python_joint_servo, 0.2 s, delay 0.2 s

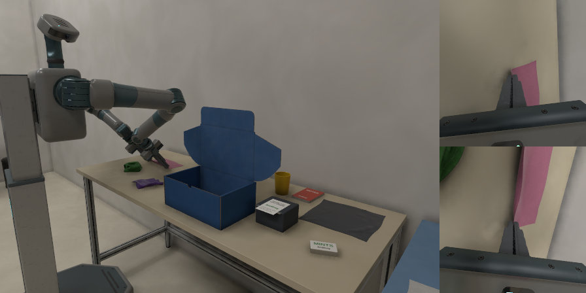R joints 86 0 -128 106 37 -74 37, 587 58 22, 62 2 -78, 78 2 62, 2. L joints 70 53 -109 124 17 -69 7, 580 272 21, 61 3 -79, 79 3 61, 2. Torso joints 758. Base. Camera -204 -1446 528, 61 76 -23, 78 -62 0
right.servo_j([1.509, -0.005, -2.233, 1.843, 0.638, -1.294, 0.650])
right.gripper.move(0.002)
left.servo_j([1.214, 0.918, -1.906, 2.158, 0.302, -1.199, 0.120])
left.gripper.move(0.002)
torso.move(0.758)
base.move(0.000, 0.000, 0.000)

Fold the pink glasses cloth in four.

right.servo_j([1.512, -0.006, -2.230, 1.844, 0.643, -1.295, 0.647])
right.gripper.move(0.017)
left.servo_j([1.213, 0.922, -1.903, 2.161, 0.296, -1.194, 0.123])
left.gripper.move(0.017)
